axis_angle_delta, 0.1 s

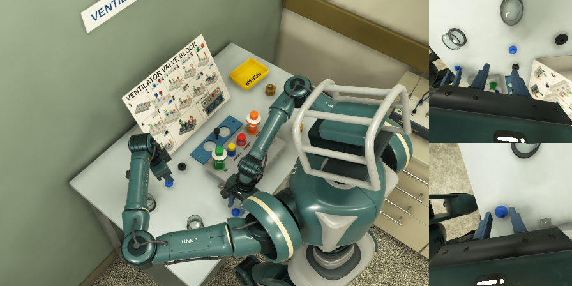R 244 148 40, -5 25 -97, 97 26 1, 38. L 442 294 149, -3 -25 -97, 99 -12 0, 47. Base. Camera -213 564 1299, 47 -33 -82, -59 -81 -1

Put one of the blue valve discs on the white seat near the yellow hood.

right position: 0.0 0.0 -1.2; rotation: -0.83 0.10 -0.55 0.1
left position: 0.0 0.0 0.0
base: 0.0 0.0 0.0
